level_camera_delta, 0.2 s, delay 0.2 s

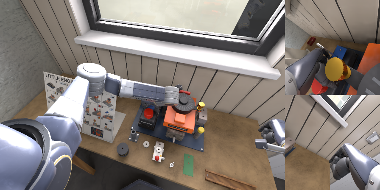R 489 499 232, 19 91 37, 39 -41 83, 0, tips 21 44 80, 17 48 125, 6 44 74, -10 40 66, -22 38 60. L 49 603 425, 0 100 0, 64 0 -77, 35, tips 15 -13 110, 15 -81 112, 6 -43 74, -10 -40 66, -21 -39 59. Base. Camera 687, 0 76 65, 100 0 0

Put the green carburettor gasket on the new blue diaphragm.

R500500500500500500500t500500500i499501500m500500501r500500500l500500500 L500500498500500500501t500500500i500500500m500500500r500500500l499500500 B500500500
